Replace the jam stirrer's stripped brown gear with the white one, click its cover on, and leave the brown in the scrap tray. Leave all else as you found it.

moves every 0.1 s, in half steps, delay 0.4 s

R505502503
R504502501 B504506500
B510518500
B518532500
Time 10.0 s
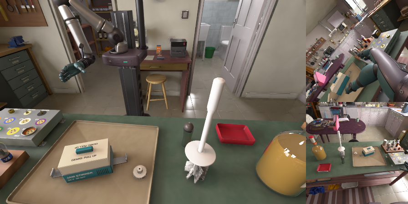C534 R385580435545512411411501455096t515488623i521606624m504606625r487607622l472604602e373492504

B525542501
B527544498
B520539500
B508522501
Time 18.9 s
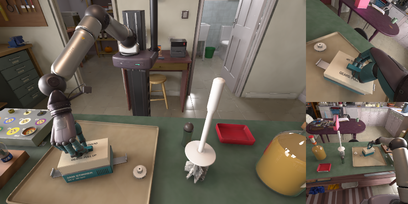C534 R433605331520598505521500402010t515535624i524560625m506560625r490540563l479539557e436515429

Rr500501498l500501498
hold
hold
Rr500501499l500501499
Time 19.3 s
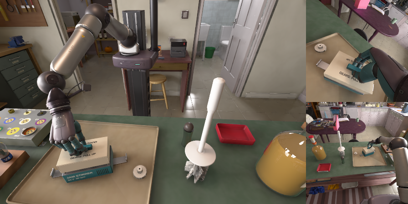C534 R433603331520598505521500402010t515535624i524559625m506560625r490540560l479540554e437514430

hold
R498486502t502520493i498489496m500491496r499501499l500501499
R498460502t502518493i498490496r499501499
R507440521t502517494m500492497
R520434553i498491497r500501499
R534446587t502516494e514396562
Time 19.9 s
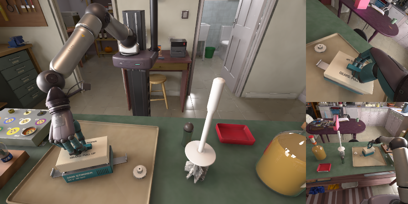C534 R432603331520598505521500402010t515535624i524559625m506560625r490541557l478542552e437514430

R543466609500500498500
R547494621
R547518621500500498500
R543548609
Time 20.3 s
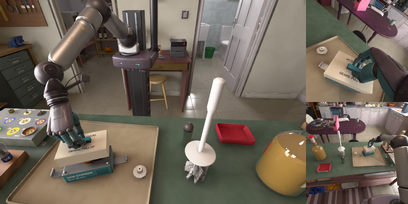C534 R433595334520598504521500402010t515535624i524559625m507560625r490542556l478542551e438507433

R534578589e464486522
R522602561t502515495m499493497
R512616534500500498500
R503606516
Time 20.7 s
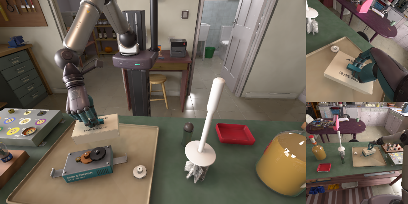C534 R441592352521598503521499402010t515535624i523560625m507560625r490543556l478542551e439490445

R502580508
R501552504
R501532504
R498520502i499492497
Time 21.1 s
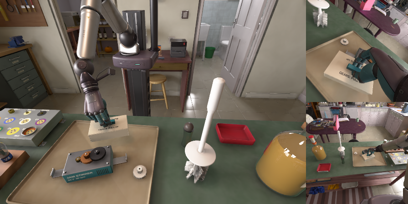C534 R446607364521598504521499402010t515535624i523560625m506560625r490543556l478542551e431492446

hold
hold
hold
Rt501511496i499494498m500494497
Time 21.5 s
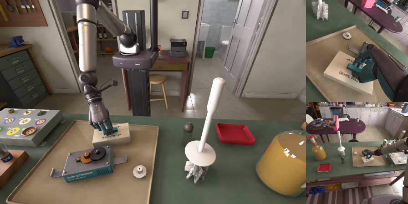C534 R446618365522598503521499402010t515535624i523560625m506560625r490543556l478542551e424500443

R500500502t500504499i500498499m500498499
Rt500499500i500501500m500501500
R500496502t500497500i500503500m500504500
R498486502t500495500i500505500m500505500
R499472504t500489500i500510500m500510500r500500503l501498503e517474513
R501464504t500491500r500499504l500499503
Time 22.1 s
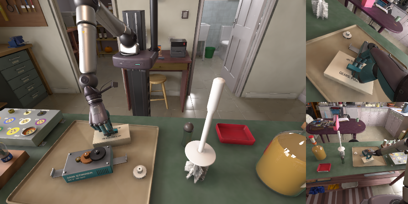C534 R446619365522598503521499402011t515534624i524560625m506560625r490543556l478542551e424501442

R501464504r500498507l501498505
R500474502r500499504l500499503
Rr500500504
Rr500500502l500500502
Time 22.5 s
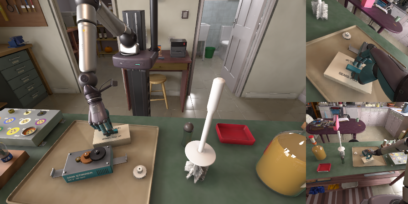C534 R446617365522598503521499402022t515529624i524565625m506566625r490543556l478542552e425499443

Rr500500502
Rr500500502
Rr500500502l500500502
hold
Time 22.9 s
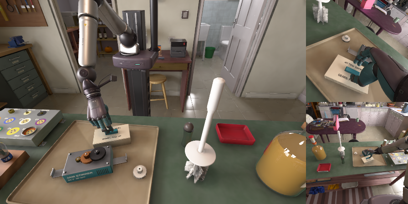C534 R446612365522598503521499402034t515523624i524571625m506571625r490541563l478540556e428495445

Rr500499501
Rl501499501
R501502504
hold
hold
R498502502
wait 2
Rt500499501i500502501m500499500
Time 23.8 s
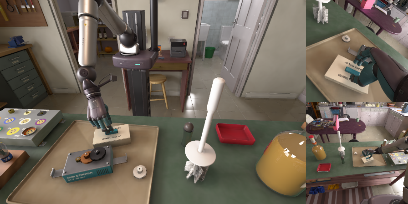C534 R446612365522598503521499402034t515522624i524571625m506571625r490540566l479539560e428495445

Rt500492502i499510502m499491496
Rt500480502i496522502m499478479
Rt500471499i495528499m500473459
Rt500473497i494523496m500482459
Ri497513496m501494472
Ri496505498m501499490
Rm500500495
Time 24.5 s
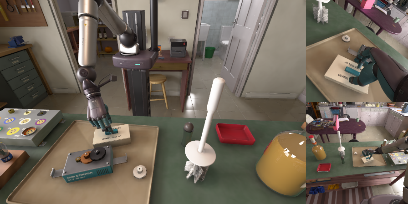C534 R446612365522598503521499402047t515510626i522588628m506555612r490540566l479539560e428495445

hold
R500494502499506496500t500511501i499488501m500501498
R498480500498516490500i500488501
R495466495496526482500t500515501i500487501
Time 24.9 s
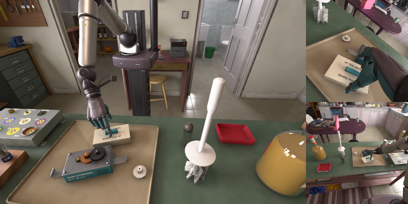C534 R446612365522598503521499402070t515488623i516603625m506543577r490540566l479539560e428495445

R491460486493532477500t500512500i500489500
R490462474492534475500t500513500i500488500e462494525
R490470465492536473500t500513500i500489500e457506518
R489480459492536473500t500512500i500489500e454516512
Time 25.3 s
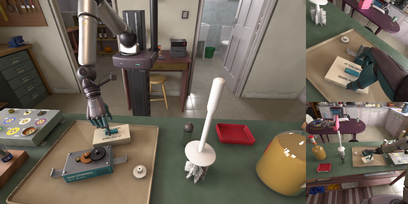C534 R446610364525597502516497401056t515498624i515593625m506544574r490540566l479539560e427495446

R488486456492538473500t500510500i500495500e454524506
R488494454494536475500t500503500i500494500e471524498
R490498453494536475500t500502500e503516485
R492504453494536475500t500499500i500499500e533508472
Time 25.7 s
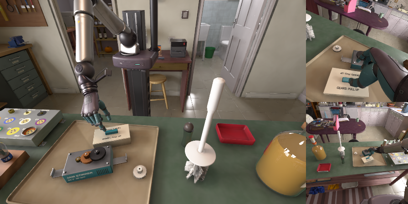C534 R445603359538592491494493400034t515513624i515580626m506544575r490540566l479539560e420494449

R492504453492538473500t500505499i500495499m500500499r500500499l500500499e548506467
R489506451492538473500t500503500i500499500m500500499r500500499e550508466
R487508452492538473500t500505499i500494499e550514466
R490512453492538475500t500499500i500501500m500500501r500500501e549518464
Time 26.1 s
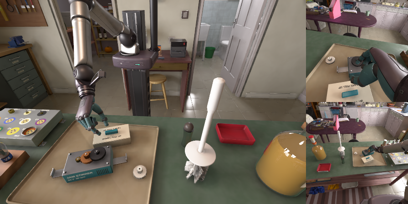C534 R444602350549584479472492404024t515519624i515573626m506544574r490540566l479539560e415498449

R490520455492538475500t500499500m500500501r500500501l500500501
R492528465493534477500
R495534477494530481500
R497532488495520487500
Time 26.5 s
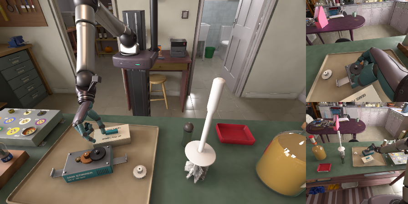C534 R442602341556575464450495413019t515523624i515570625m506544573r490540566l479539559e423501442

R499522496
R498510500
R498502502500502500500
hold
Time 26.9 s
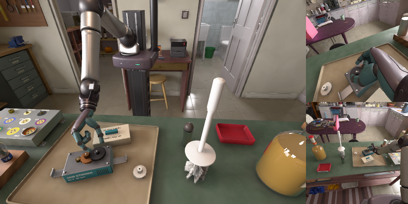C534 R441607334556566450434499425021t515522624i515572625m506544574r490540566l478539560e430506436

hold
hold
R498512502t500504500i500496500
R498522502
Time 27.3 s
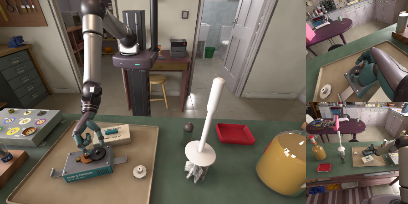C534 R441608334556564448432500427021t515522624i515572625m506544574r490540566l478539560e432508434

R498526502t500504500i500496500
R498522500t500503500i500496500
Rt500503500i500496500
Rt500503500i500496500
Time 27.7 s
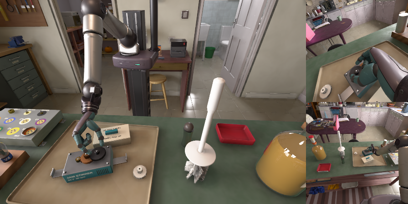C534 R441609334556565448432500427019t515523624i515570625m506544574r490540566l478539560e433508434

Rt500503500i500496500
Rt500503500i500496500
Rt500503500i500496500
Rt500498500i500495500
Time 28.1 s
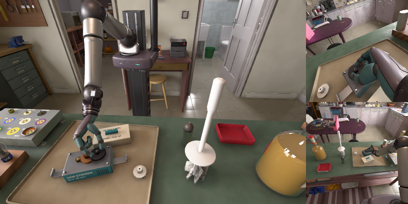C534 R441612334556564448432500427013t515527624i516566625m506544574r490540566l478539560e432511433

Ri500495500
R500500502i501495500
R500488502t500504500i500497499r500500499l500500499
R501474504t500510498i501493497m500500497r500500498l501501498
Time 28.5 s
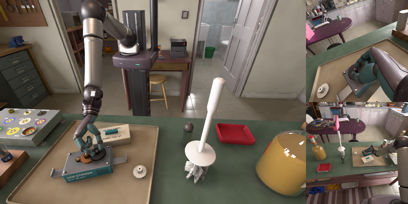C534 R441613334556565448432500427007t515530624i516561625m506544574r490540566l478539560e432511433

R501460504t501514497i502488495r500500497l501500497
R495452507m500500497r500500497l501501497
R472446523500502500500t501511497i502488496m500500497r500500497
R444446543500506500500m500500497r500500497l501500498
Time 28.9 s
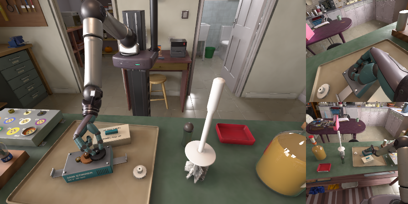C534 R441612334556565448432500427007t515530624i516559626m506544574r490540566l478539559e432511433

R417460568500510500500m500500497r500500497l500500498
R401480581500510500500t502512497m500500497r500500497l500500498e452456552
R394510585500510498500
R399538582500510498500m500500497r500501497l500501498
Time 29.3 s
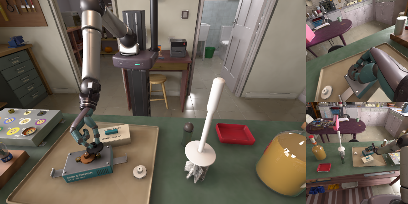C534 R439603336555565447431500427004t515532624i516557625m506544570r490540562l479540556e431505436

R418576565500512500500
R443606548500512500500m500500497l500501498
R469622527500510500500m500500497r499501498
R489620513500510500500
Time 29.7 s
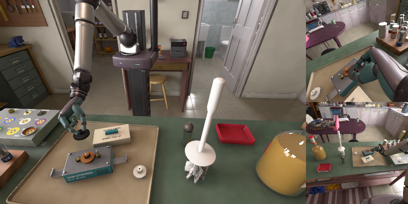C534 R422601348552564444427500432004t515532624i516558625m506544567r490540560l479540554e424497444

R497596507e505568460
R501568504m500501499r500502499l500501499
R500536502
R500516502
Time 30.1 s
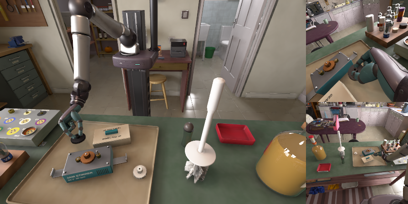C534 R412618356549564441423500437004t515532624i516558625m507544564r490541557l478541552e416507442

hold
hold
hold
Rt500506498i501494498
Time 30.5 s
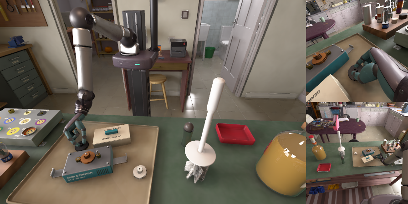C534 R412629356547564440421500439004t516532624i516558625m507545562r490543556l478542551e416517436

R500500502t499500500i500500501
Rt500498500i500502500
R500496502t500496500i500504500
R500478502t500489500i500512499m500500502r500499502l500499501
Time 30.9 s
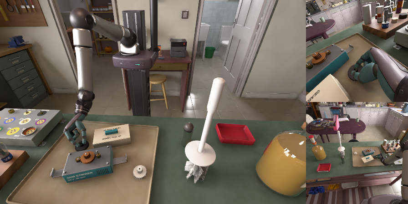C534 R412629356547565440421500439004t516532624i516558625m507545562r490543556l478542551e417518436

R500454500498498500500t499489500i499513499m500497504r500497503l501497503
R501430496498486500500t499494500i499509500m500499505r500498506l500499504
R506418489500472500500m500500506r500499504l500499503
R512416479500462500500m500500506r500500503l501499506
